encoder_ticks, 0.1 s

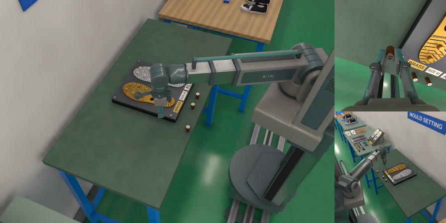R joints -44 93 72 72 0 -93 4, 485 417 953, 0 0 -100, 64 -77 0, 17. Torso joints 659. Base. Camera -13 1063 2009, 36 -50 -79, -82 -58 -1
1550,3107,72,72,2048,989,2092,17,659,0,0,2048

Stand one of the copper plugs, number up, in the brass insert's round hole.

1592,3114,76,76,2048,982,2374,0,659,0,0,2048
